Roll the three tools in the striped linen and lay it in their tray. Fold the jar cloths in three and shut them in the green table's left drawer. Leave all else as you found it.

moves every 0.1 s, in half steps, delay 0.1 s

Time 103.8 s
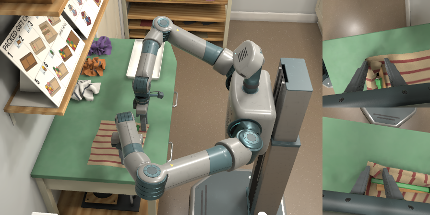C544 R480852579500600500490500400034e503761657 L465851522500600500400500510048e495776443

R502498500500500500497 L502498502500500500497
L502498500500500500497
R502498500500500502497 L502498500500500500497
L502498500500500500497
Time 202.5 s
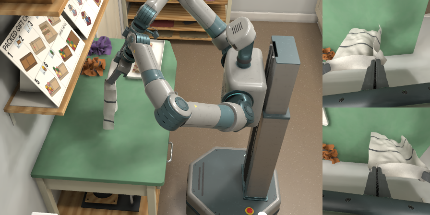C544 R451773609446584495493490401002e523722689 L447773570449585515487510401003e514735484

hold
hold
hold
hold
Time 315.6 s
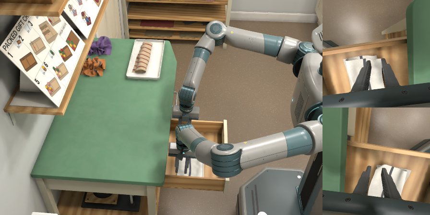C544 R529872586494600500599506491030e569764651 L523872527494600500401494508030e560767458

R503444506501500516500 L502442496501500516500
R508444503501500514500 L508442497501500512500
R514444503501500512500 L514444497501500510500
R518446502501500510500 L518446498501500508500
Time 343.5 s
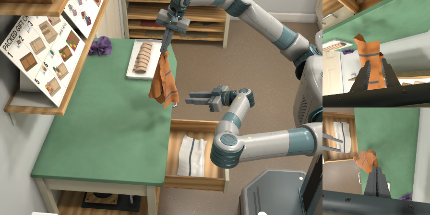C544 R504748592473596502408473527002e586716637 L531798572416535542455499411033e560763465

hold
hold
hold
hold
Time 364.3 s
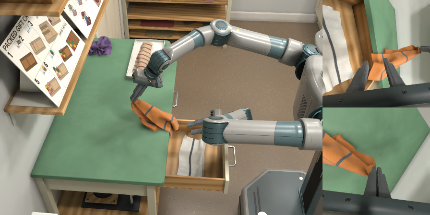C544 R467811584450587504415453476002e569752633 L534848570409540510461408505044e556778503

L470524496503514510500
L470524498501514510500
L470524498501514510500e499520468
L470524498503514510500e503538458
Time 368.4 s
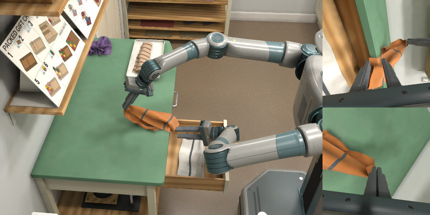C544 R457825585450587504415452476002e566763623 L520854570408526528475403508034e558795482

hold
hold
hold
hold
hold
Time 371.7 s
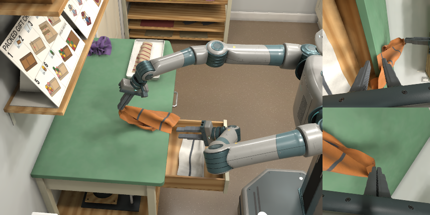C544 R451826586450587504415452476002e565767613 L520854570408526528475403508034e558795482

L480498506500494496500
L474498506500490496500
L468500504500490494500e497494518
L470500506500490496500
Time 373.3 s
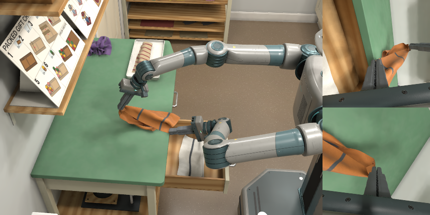C544 R451826586450587504415452476002e565767613 L511854572407532518469405506002e557794487

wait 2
R508508499502498500500 L504494494
R510520499502496500500 L505490488500498498500
R514538499504494500500 L508484479
R514550501504492500500 L510482475500496498500
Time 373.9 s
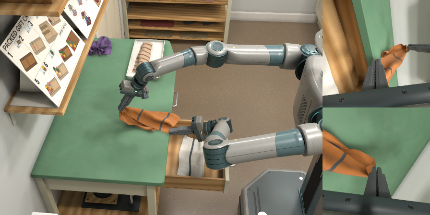C544 R452828585450587504416453474002e565768614 L511853571407532517468405506002e557793486

R516556501504490500500 L512480471500496498500
R516558501504490500500e498528506 L512480469500496496500e500480478
R514548499504492500500 L510482473500496496500
R512534499504494500500 L509484481
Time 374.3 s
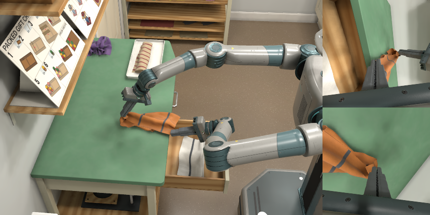C544 R454839585450587504417454468002e565772618 L513850566407534515466406505002e557791482

R510520499 L505490490
hold
hold
hold
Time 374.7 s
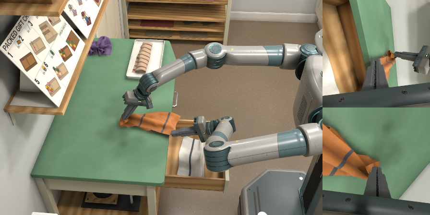C544 R454843585450587504418454466002e565774619 L513849564407535514466406505002e557789480

hold
R504496502500500500534
hold
hold
hold
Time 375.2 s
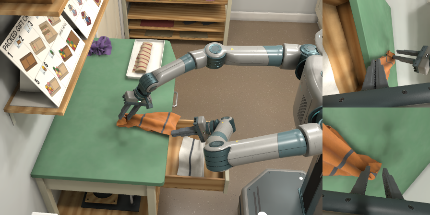C544 R454843585451587504418455466036e565774619 L513849564407535514466406505002e557789480

R506496502502498500500
R508490503504494500500 L504496498
R511482507506488500500 L504496496
R513472511510482499500 L503494492500498498500
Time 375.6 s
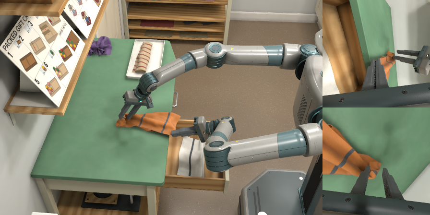C544 R455842586451587504418455463036e565773619 L513849564407535514465406505002e557789480

R517462517514476499500 L503494490
R520452521518470499500 L505492488500498498500
R524446524520466498500 L505492486500498498500
R524446524520462498500 L505492486
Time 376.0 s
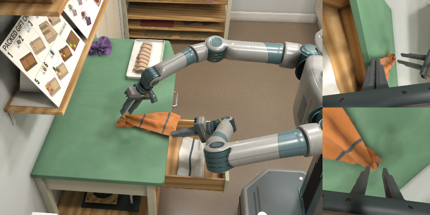C544 R457835589451587504425460447036e566769625 L514848562408536513464407505002e557788479

R526446524522462498500 L503492484500498496500
R528452526522462498500 L505492484
R534460523524462500500e513464541 L505492484
R540472523524464500500 L505492484498498498500
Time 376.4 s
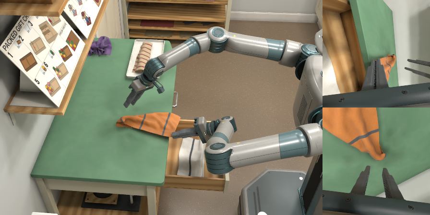C544 R462826593450587504440469426036e568762634 L514847559408538513462407505002e557787476

R546482520524464502500 L503492484
R548490520524464502500 L503492484500498498500
R550496520526464502500 L503494484
R550496518526466502500 L503494484500498498500
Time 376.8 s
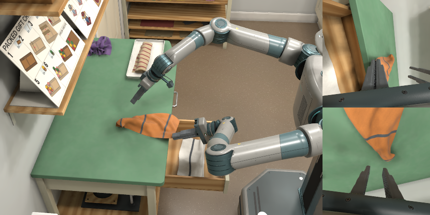C544 R470824597447585506460481410036e571756644 L514846556409539511461408505002e558786473

R550496518526466502500 L503494484e501490490
R550498518526464504500 L505494484
R550496518524464504500e521478538 L505494484500498500500
R550498518524466502500 L503494484
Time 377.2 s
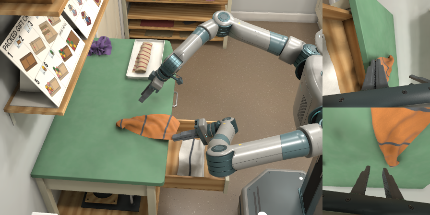C544 R478823600444582508481497402036e575752653 L515845553409539511461408505002e558784471

R549496516526466502500 L503494484500498498500
R549498516526464502500 L503494484500498498500
R547496516526464504500 L503494486
R548496518526466504500 L503494486500498500500
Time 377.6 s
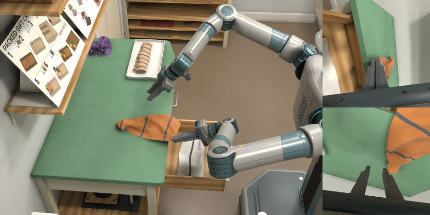C544 R487823603440580508504513401036e580748660 L515844550409540510460408504002e558783469

R547496516526466504500 L503492484
R549496516526466502500e525482532 L505494482500498498500
R551498516524464502500e524482530 L505494482500498498500
R551498514526466504500 L505494484500498498500
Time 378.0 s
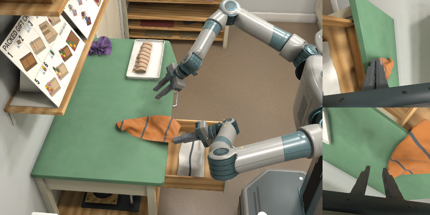C544 R495823607437577507525529408036e585745667 L515843547409541509459409504002e559783466

R553500512527466506500 L503494484
R556506502529468506500 L503494486500498498500
R558512491531470508500 L503496486
R559518479533472509500 L503496488
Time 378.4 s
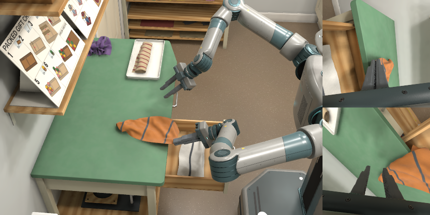C544 R505823608432573506542545421036e589742672 L516843544409542508458409504002e560782463

R558524473533474511500e484496475 L503496488
R558524469533474511500 L503496488
R558524469533476511500 L503496488
R558524469533476513500e470534472 L503496488
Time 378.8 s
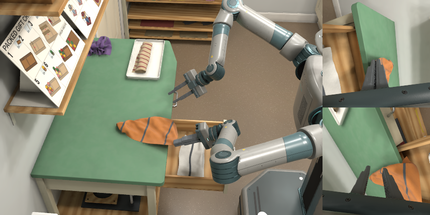C544 R515828604426567509550563440036e587741669 L516842542409542507458409504002e560781461

R558524469533476513500e468542470 L503496490
R558526469533474513500e468552472 L503496490500500498500
R558524467535474513500e465552465 L503496490
R560526467535474513500e464548457 L503496490
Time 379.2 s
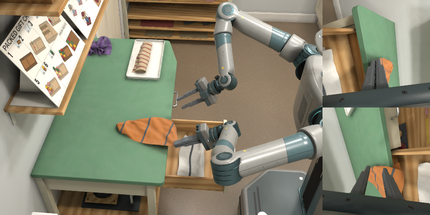C544 R525832598419558510551578463036e582747664 L516842540410542508458409504002e561781459

R558524467531476512500 L503496490e502490496
R550520472527480510500 L503496490e502490496
R542516477523484508500 Le502494494
R533512481519488507500 L502496494
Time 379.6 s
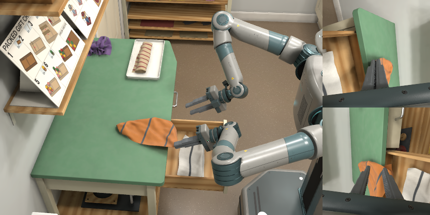C544 R535837592414551508549586487036e576753655 L516841539410542507458409504002e561779458

R523508488512490505500
R513504493
R508500499502498502500
hold
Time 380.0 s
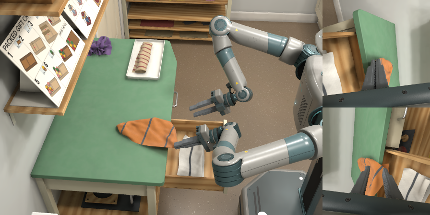C544 R538838590412548507547588496036e573756649 L516841538410543508458410504002e562779457

R502498500
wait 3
R500500500
R498500500
hold
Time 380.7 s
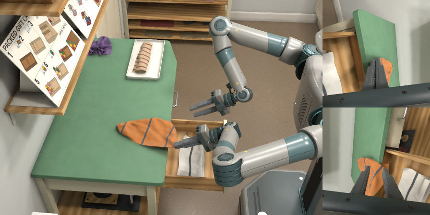C544 R538838590412547507547588496036e573756649 L516841538410543507458410504002e562779457

hold
hold
R504498498496502500500 L504492504496502498500
R506498498492504501500 L505484508492504499500
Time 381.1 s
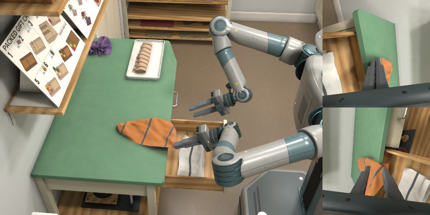C544 R538839590412547507547588496036e573756649 L516841538410543507457410504002e562779457

R508498497484508501500 L505474514488506499500
R508498495480512504500 L506466520482508499500
R508498495472514504500 L508456525476510500500
R509496493468516504500 L508450527472514500500
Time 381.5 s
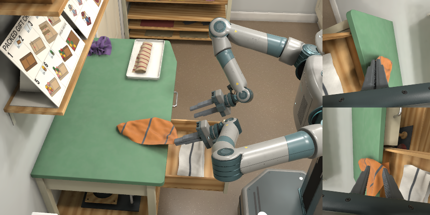C544 R539838589412547507546588484036e573759650 L517837541410544508457411513002e561775459

R511496493464518505500e501538514 L508446529470514498500e493430537
R511496491464518505500 L508446529470516498500e497426538
R511496491464520505500 L508446531470516498500
R511496491464520505500 L508446531470516500500
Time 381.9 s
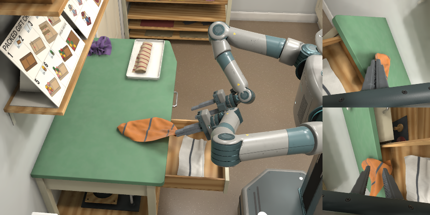C544 R540838588412546507540583461036e573766652 L518827546411546508459415534002e560763466

R511496491464518507500 L508444531470516500500
R509498491464518507500 L508444531468516501500
R507498491464518505500e503540512 L506444530468516499500
R505496490462516505500e507540511 L506444532468516499500
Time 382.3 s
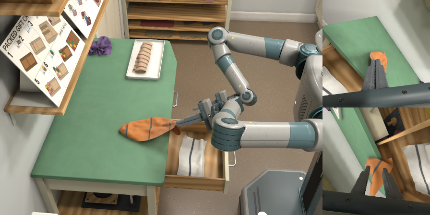C544 R542838586411545507532572438036e573775654 L519818552412547508464424554002e560750472

R503496490462516505500e507538511 L504442532468518499500
R503496490462516505500e507538513 L503440534466520501500
R499498490462514503500 L501442532466520501500
R497498490464514503500 L501440532466520501500
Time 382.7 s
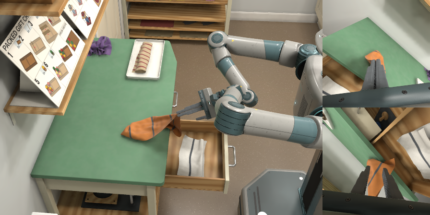C544 R542838585410544506522556420036e574782655 L520808558413549507471437572002e563737478

R497498490464514503500 L501442532466520499500e528430530
R497496488462514505500 L501442532464522499500
R497496488462514505500 L500442530464522499500
R497498488462514505500e511538509 L500442530466522501500
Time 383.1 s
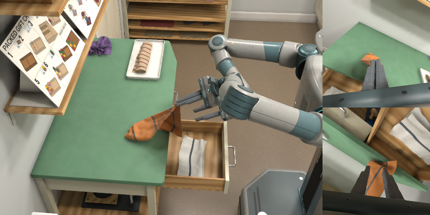C544 R541837583410544504514536408036e576789658 L519798564414551507481455587002e569724484

R497498488464514503500e509532509 L499442532466520501500
R495496488464514503500e511534507 L498442530466520501500
R497498490468512503500e511532507 L500448528470518500500
R497496492472510504500e510528505 L502456524474516500500
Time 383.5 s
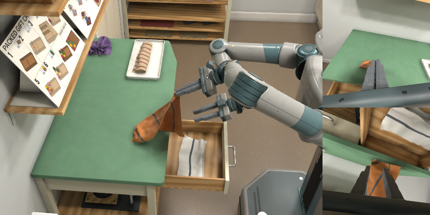C544 R540837581410543502504514401036e577795659 L519788570415553507493475597002e575714489

R499498492478508504500e506520506 L501466518480512500500
R500498494484506503500 L501474512484510499500
R502498496 L500484506
R502498498496502500500
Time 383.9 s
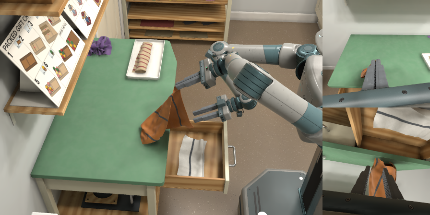C544 R540837580409541501499501400036e579800660 L519782573416554507500488599002e579708492

hold
R502498498
hold
hold
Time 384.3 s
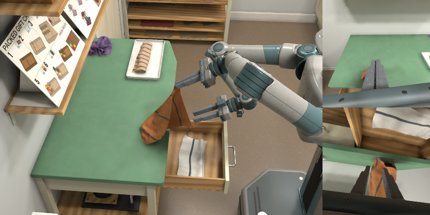C544 R540837580409541501498500400036e579800660 L519781573416554507501488599002e579708492

hold
hold
hold
hold
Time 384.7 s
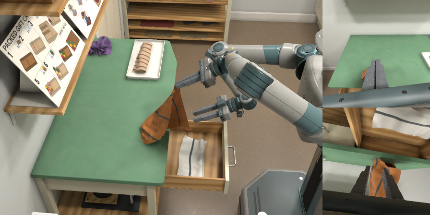C544 R540837580409541501499500400036e579800660 L519781573416554507501488599002e579708492

hold
L502498498
hold
hold
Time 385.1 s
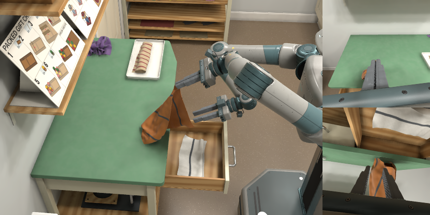C544 R540837580409541501499500400036e579800660 L519781573416554507501488599002e579708492

hold
hold
hold
hold
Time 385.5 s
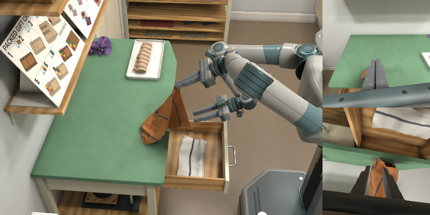C544 R540837580409541501499500400036e579800660 L518781573416554507501488599002e579708492

hold
hold
L498498498
L492498499
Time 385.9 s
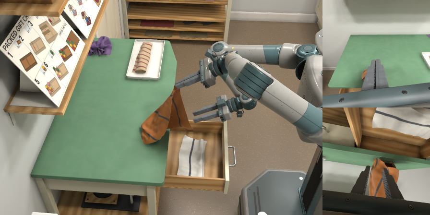C544 R540837580409541501499500400036e579800660 L518781573416554507501488599002e579708492

L484498501
L476498502
L470498504
L464496507
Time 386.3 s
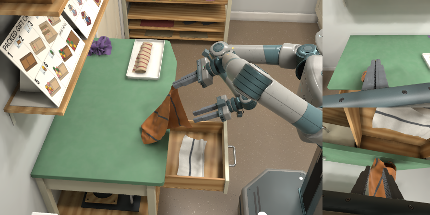C544 R540837580409541501499500400036e579800660 L515781573416554507501488599002e578709492

L463496513
L463496517500500502500
L470496524
L478496532
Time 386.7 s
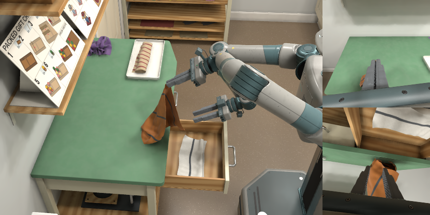C544 R540837580409541501498500400036e579800660 L508781576416554507500488599002e576711494

L487496539
L491494541e497506542
L495494537
L496494530
